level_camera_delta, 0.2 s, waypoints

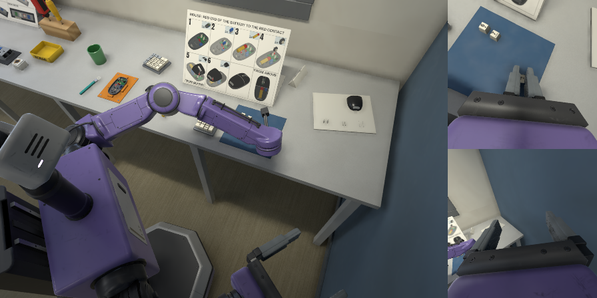R 109 473 72, 87 7 49, 50 -6 -87, 94. L 106 884 601, 8 76 65, 99 0 -12, 15. Camera 915, -5 85 52, 100 6 0

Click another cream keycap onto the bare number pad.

R499500501500502500500 L495485500500500500494
